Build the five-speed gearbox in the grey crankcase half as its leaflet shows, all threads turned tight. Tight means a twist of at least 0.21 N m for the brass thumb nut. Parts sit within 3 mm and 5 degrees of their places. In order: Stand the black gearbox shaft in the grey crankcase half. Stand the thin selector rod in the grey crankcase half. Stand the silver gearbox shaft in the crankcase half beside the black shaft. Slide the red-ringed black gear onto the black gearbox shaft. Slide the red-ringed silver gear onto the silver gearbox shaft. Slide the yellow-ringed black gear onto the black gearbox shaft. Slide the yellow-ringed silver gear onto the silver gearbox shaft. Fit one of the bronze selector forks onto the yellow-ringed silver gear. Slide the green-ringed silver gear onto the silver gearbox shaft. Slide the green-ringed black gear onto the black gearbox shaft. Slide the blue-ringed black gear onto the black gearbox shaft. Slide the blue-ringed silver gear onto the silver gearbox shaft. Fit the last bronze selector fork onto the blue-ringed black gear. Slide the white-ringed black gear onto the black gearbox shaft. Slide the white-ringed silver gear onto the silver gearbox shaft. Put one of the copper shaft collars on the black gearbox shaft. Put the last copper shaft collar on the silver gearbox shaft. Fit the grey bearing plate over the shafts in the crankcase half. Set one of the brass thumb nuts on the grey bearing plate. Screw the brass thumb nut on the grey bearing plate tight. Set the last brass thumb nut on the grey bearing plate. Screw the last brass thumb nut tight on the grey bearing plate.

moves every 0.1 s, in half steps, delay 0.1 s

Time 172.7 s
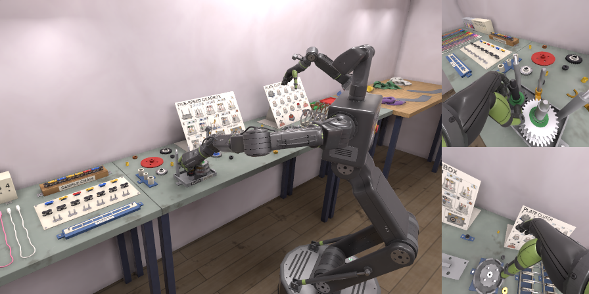C524 R600607711484598492452500588096t515488623i521606624m504606625r487607622l472604602e685601689 L463670577493587549599501513021t517478606i517429607m506456574r490460565l479461559e530603495

L502462500
L502446500
L502438498
L502426498
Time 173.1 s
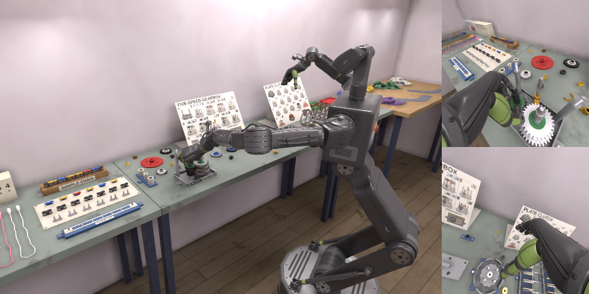C524 R600607711484598492452500588096t515488623i521606624m504606625r487607622l472604602e685601689 L463662577493587549599501513021t517478606i517429607m506456574r490460566l479461559e530600493

L504418502e506464496
L517416523500498500500e502462508
L534426551e495466528
L549446574500498500500e490470546
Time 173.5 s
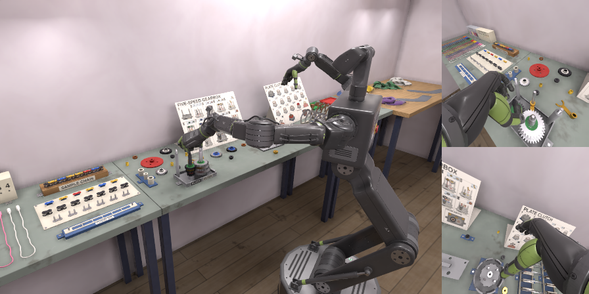C524 R600607711485598492452500588096t515488623i521606624m504606625r487607622l472604602e685601689 L465645580492587549599501514021t517478606i517429607m506456574r490460566l479461559e532593493

L558466586498496500500t500502500i500497500e489472561
L560484591e487480573
L560492591500498498500e489488575
L560504591500498498500e491494578
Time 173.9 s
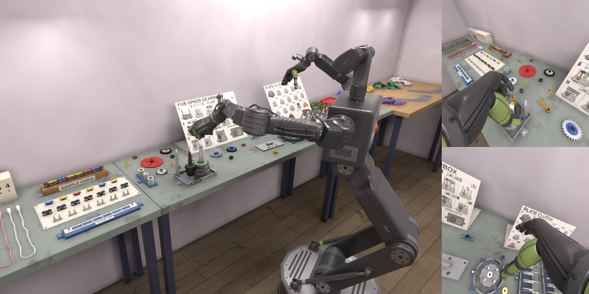C524 R600607712485598492452500588096t515488623i521606624m504606625r487607622l472604602e685601689 L477639599491588547599501516023t517479606i517426607m506456574r490460566l479461559e529587504

L558512590e494500584
L558520590500498500500e498504588
L558530586e502510592
L558536586500498500500e508512592
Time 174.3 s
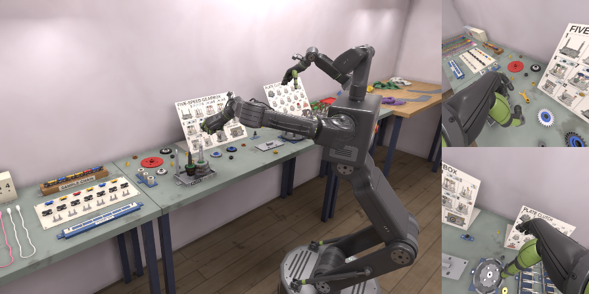C524 R600607712484598492452500588096t515488623i521606624m504606625r487607622l472604602e685601689 L490643619491588547598500518024t517480606i517426607m506456574r490460566l479461559e528587522

L554540582e512520592
L552548580500498500500e516532587
L551554578e522536589
L549558574500498500500e528538587
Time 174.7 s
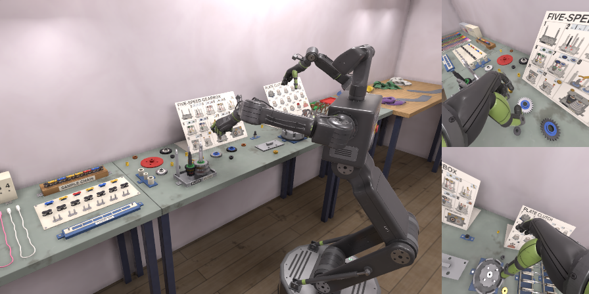C524 R600607712484598492452500588096t515488623i521606624m504606625r487607622l472604602e685601689 L502653637491588547598500519024t517480606i517426607m506456574r490460566l479461559e531591542

L547562570e534542587
L545566566500498500500
L541568558
L530558543500496500500
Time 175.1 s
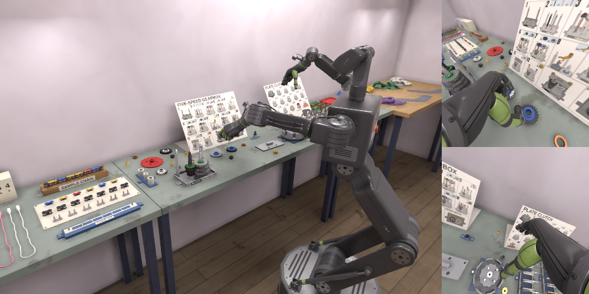C524 R600607712484598492452500588096t515488623i521606624m504606625r487607622l472604602e684601689 L512667652491588546598500520024t517480606i517426607m506456574r490460566l479461559e538600560

L519548527e528556535
L509526512
hold
hold
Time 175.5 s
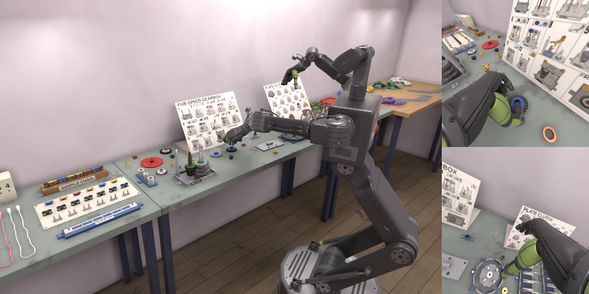C524 R600607712484598492452500588096t515488623i521606624m504606625r487607622l472604602e684601689 L515676658490589545598500522024t517480606i517426607m506456574r490460566l479461559e543611567

L502496498
hold
hold
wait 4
L500498494
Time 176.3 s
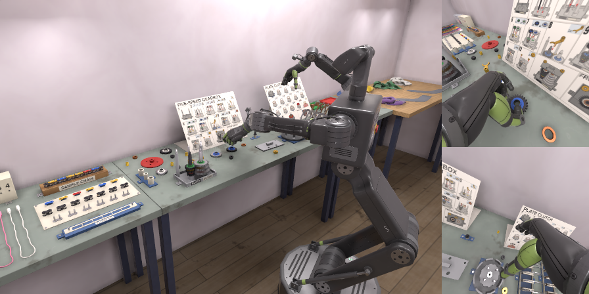C524 R600607712484598492452500588096t515488623i521606624m504606625r487607622l472604602e684601689 L515675658490588546598500522024t517480606i517426607m506456574r490460566l479461559e543611568

hold
hold
hold
L500516498e504526500
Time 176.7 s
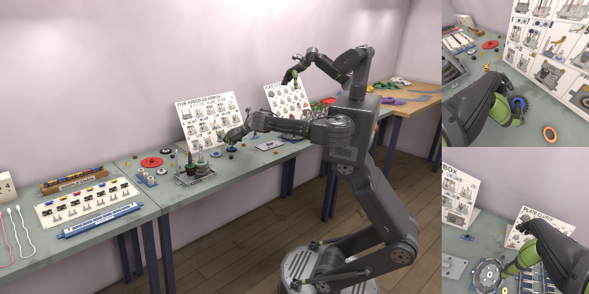C524 R600607711484598492452500588096t515488623i521606624m504606625r487607622l472604602e684601689 L515676658490588546598500522024t517480606i517426607m506456574r490460566l479461559e543611567

L500536498e508544502
L500544496e510550502
L500534498e510540500
L500522496e508528502
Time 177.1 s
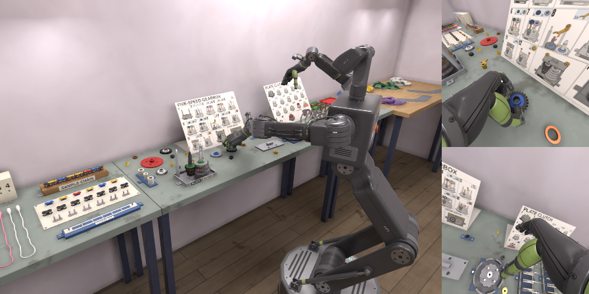C524 R600607712484598492452500588096t515488623i521606624m504606625r487607622l472604602e684601689 L515683658490588546598500522024t517480606i517426607m506456574r490460566l479461559e544618567

hold
hold
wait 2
L502498500t500495500i500505500
L504498500e506514506
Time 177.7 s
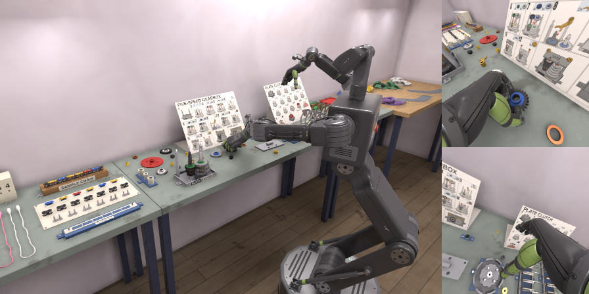C524 R600607711484598492452500588096t515488623i521606624m504606625r487607622l472604602e685601689 L515685658490588546598500522024t517480606i517426607m506456574r490460566l479461559e545621567

L504500500i500505500e506518502
L502502496t500499500i500501500r500500499e504516500
L500506496t500499500i500501500r500499500e506518502
L500510498t500500499i501504499m500500499r500500499
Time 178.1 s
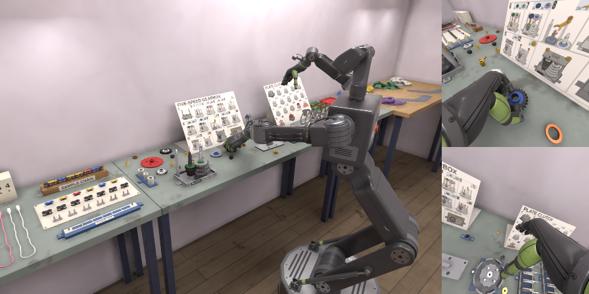C524 R600607712484598492452500588096t515488623i521606624m504606625r487607622l472604602e684601689 L515685658490588546598500522017t517475606i517431607m506456574r490460566l479461559e545624567

Lt500499500i500501500m500500501r500500501
Lt500498500i500503499m500500499r500500499
L502504498t500496500i501504499m500500497r500500497l500500498
Lt500495500i501505499
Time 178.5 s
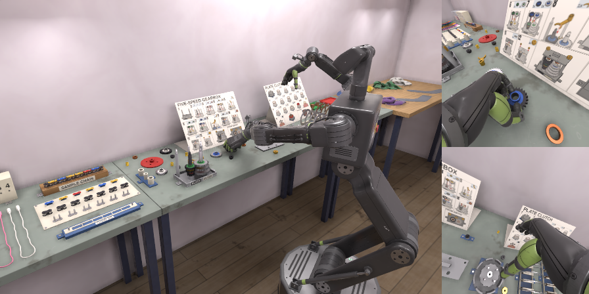C524 R600607711484598492452500588096t515488623i521606624m504606625r487607622l472604602e685600689 L515686658490588546598500522015t518474605i517433607m506456574r490460566l479461559e546625566

Lt500493498i501507497m500500497r500500497l501500497
Lt500492498i501508497m500500497r500500497l501499497
Lt500492498i501510497m500500497
Lt500491498m500500497r500500497l500500498
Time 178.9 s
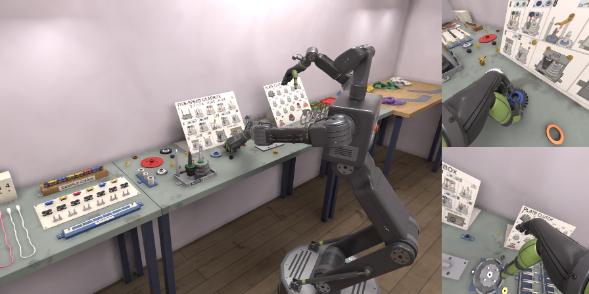C524 R600607711484598492452500588096t515488623i521606624m504606625r487607622l472604602e684600689 L515686658490588546598500522011t518471605i518435606m506456570r490460562l479461556e546625566

Lt500491497i502511496m500500497r500500497l500500498
Lt500490496m500500497l500500498
L502498496
L502492496m500500497r500499498l500499498e500508498
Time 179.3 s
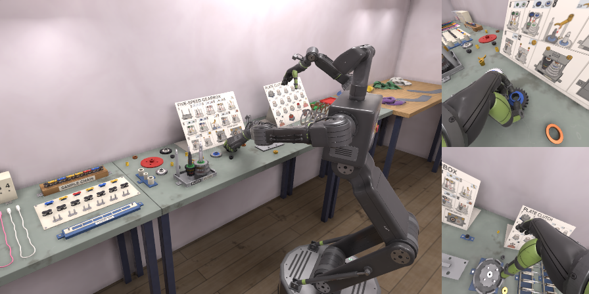C524 R600607711484598492452500588096t515488623i521606624m504606625r487607622l472604602e684600689 L515686658490588546598500522010t519471606i518435607m506456566r490460559l479461553e546625566

L500480498e500508498
L500470498t500493497i501508497m500499498e498500498
L502468496t500494497i501506497r499499499l500499499
L502472496t500496498i501505498
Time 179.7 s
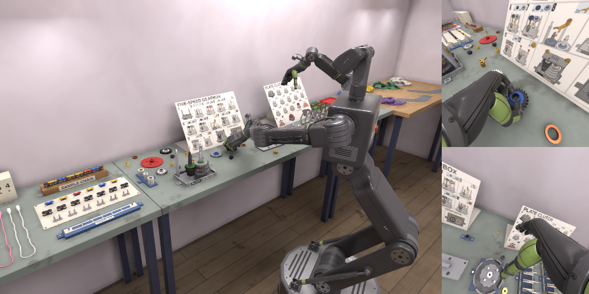C524 R600607712484598492452500588096t515488623i521606624m504606625r487607622l472604602e684601689 L515683658490588546598500522010t518471606i518435607m506456563r490459557l479460551e545626566

L500480496t500494497i501506497r499499499
Lt500493497i501508497r500498499l500499500
Lt500492496i501509496
L502496498t501491496i502510495
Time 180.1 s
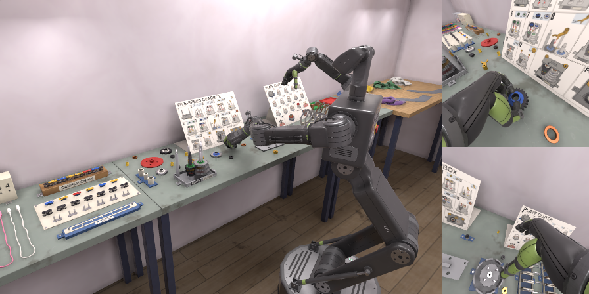C524 R600607712484598492452500588096t515488623i521606624m504606625r487607622l472604602e684601689 L515680658490588546598500522010t518471606i518435608m506455563r490458556l478459551e544625565

Lt501490495i502511494
hold
Lt500488495i502512494
hold
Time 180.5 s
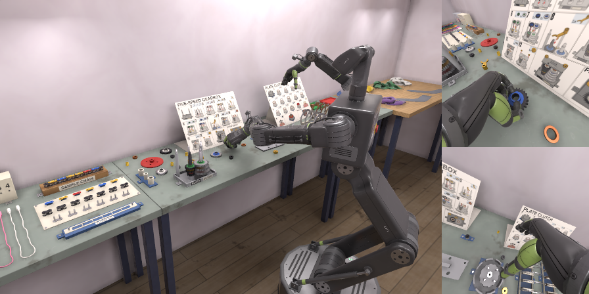C524 R600607712484598492452500588096t515488623i521606624m504606625r487607622l472604602e684601689 L515680658490588546598500522010t518471606i518436608m506455563r490457556l478458551e544625565

L500492496
L493476486
L487456475
L476438459502502500500
